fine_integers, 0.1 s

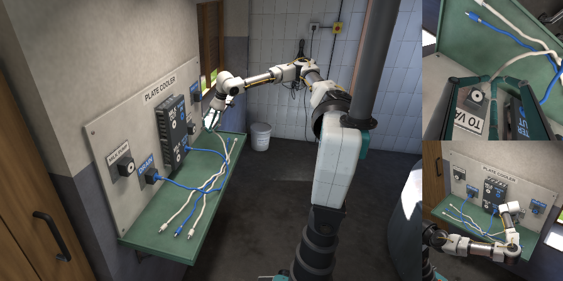R 596 -399 134, 32 5 -94, -15 99 0, 3, tips 0 -13 198, 3 4 200, -2 5 195. Base. Camera 99 709 782, 35 -79 -50, -92 -38 -4
59553,-39916,13429,-2068,28000,383,302,0,-1337,19844,313,437,19956,-173,466,19494,0,0,0

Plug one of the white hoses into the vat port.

60067,-39874,13420,-2252,27984,417,7172,0,2958,17648,-4684,-2758,16059,3824,-2231,16597,27,-4,2
